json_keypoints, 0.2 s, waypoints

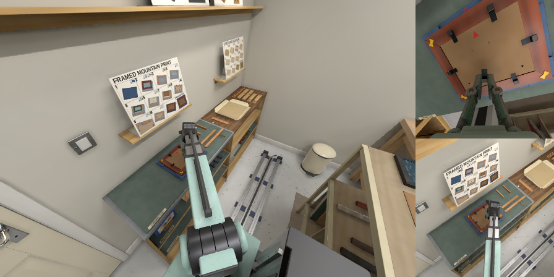R 504 -378 89, 16 10 -98, -36 -92 -15, 11. Base. Head -56 42. Camera 1 100 841, 41 -62 -67, -83 -55 0
{"arm": {"points": [485.5, -390.6, 207.1, 510.1, -364.1, 91.7, 498.8, -392.6, 86.9]}, "base": [0.0, 0.0, 0.000], "head": [-0.985, 0.734]}

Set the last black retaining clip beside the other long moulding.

{"arm": {"points": [478.8, -339.2, 192.2, 467.0, -328.1, 72.9, 466.5, -348.2, 72.8]}, "base": [0.0, 0.6, 0.000]}
